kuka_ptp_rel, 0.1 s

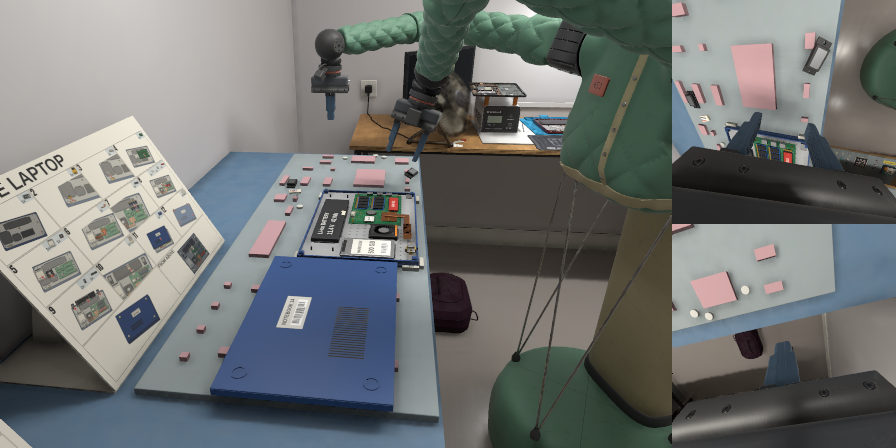R joints 108 76 -111 108 92 -86 -41, 682 -546 124, 0 0 -100, 95 -31 0, 0. L joints 112 5 -112 118 -98 68 173, 556 -198 104, 31 -2 -95, -81 52 -27, 60. Torso joints 648. Base. Camera 921 911 467, -15 -89 -44, -98 18 -1

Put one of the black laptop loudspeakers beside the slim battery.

R: PTP_REL {A1 0.06, A2 0.03, A3 0.04, A4 0.01, A5 0.04, A6 -0.08, A7 -0.02}
R: GRIP(0.4)
L: PTP_REL {A1 -3.18, A2 0.27, A3 2.93, A4 0.22, A5 -1.86, A6 4.03, A7 -0.37}
SET_torso({t1 -0.9})
